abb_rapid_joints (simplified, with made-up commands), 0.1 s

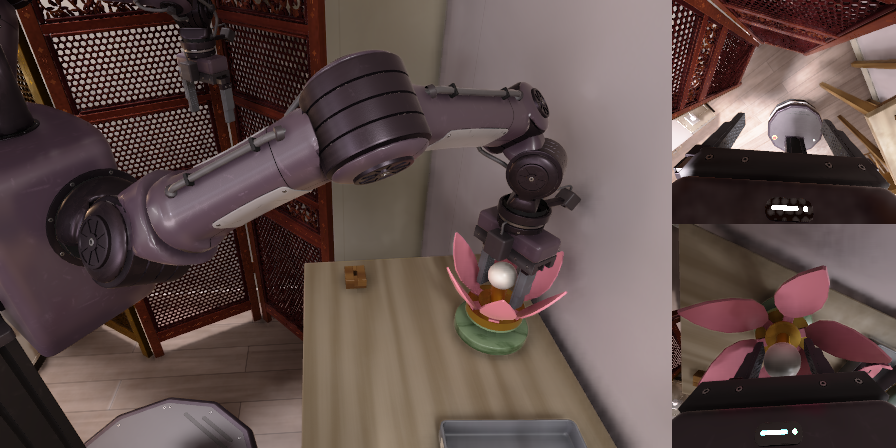R joints -30 129 5 78 -70 41 120, 449 -543 95, -6 3 -100, -40 -92 0, 56. L joints 150 22 -131 95 -75 52 150, 479 146 237, 0 0 -100, 0 -100 0, 110. Torso joints 543. Base. Camera -109 -655 577, 65 51 -57, 60 -80 -3
T_ROB_R: MoveAbsJ [-30.0,129.3,5.4,78.0,-70.3,40.9,120.2], v10, fine, tool0;
T_ROB_R: g_MoveTo 56.3;
T_ROB_L: MoveAbsJ [149.7,21.6,-130.8,95.1,-74.7,52.2,150.3], v10, fine, tool0;
T_ROB_L: g_MoveTo 110.0;
Set_torso [543.4];
Set_base [0.0,0.0,0.0];

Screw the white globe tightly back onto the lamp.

T_ROB_R: MoveAbsJ [-30.1,129.6,5.5,77.7,-70.5,41.1,120.4], v20, fine, tool0;
